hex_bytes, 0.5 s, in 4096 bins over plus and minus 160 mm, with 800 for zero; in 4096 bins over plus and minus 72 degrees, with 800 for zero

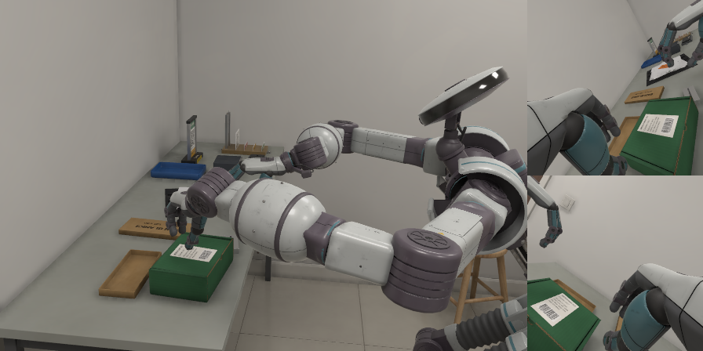R -59 567 1485, -49 87 -2, -87 -49 -2, 34, tips 21 31 153, 30 85 155, 6 85 154. L -179 562 1207, -18 95 26, 54 31 -78, 35, tips 21 -30 153, 30 -86 155, 6 -86 154. Base. Camera 764, 1 32 95, 100 -3 0

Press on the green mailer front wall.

78A84E7B481F80E7ECB2C80080080080080080080080080078E8417A98267F87C9B30800800800800800800800800800800800800
